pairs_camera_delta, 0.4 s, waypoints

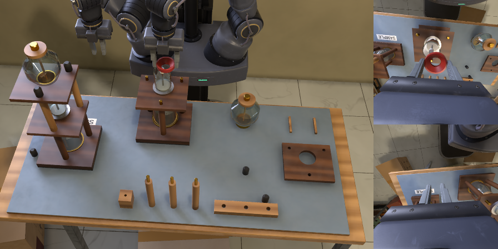R -303 -255 1496, 1 60 80, 100 5 -5, 22. L -65 -188 1325, 0 60 80, 100 6 -4, 56. Base. Camera 1280, 0 -60 -80

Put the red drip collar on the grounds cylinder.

R: position x=+0 y=+0 z=+0 | L: position x=-14 y=-3 z=+25 rotation rx=+0.1 ry=-0.1 rz=+0.1 grip=-10 | base forward=+0 left=+0 turn_left=+0.0
